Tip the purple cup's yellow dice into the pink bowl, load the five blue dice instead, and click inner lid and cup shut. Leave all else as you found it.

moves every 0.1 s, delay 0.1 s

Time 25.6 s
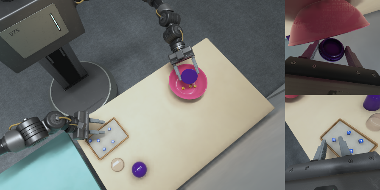C571 R459727293575566504506500400034e355678254 L557718349534522409584448518073e510708471

L501495500520512459500
L500498500520513459500
L500501500520513460500
L499494499517513462500
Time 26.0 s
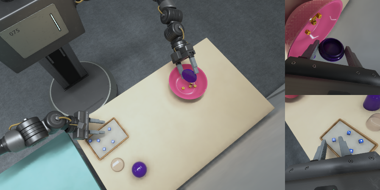C571 R459727293575566504506500400034e355678254 L557716349533528410541410487073e515699472

L497479495513514466500
L490472484509516470500
L479478469506518473500
L472488457504519474500
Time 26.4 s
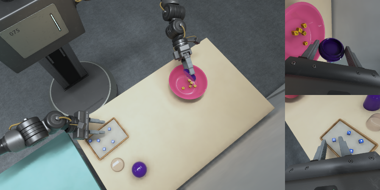C571 R459727293575566504506500400034e355678254 L556710347529529409490406466073e519692471

L469495451503518476500
L468499450503517477500
L467500451504516478500
L467501451504516478500
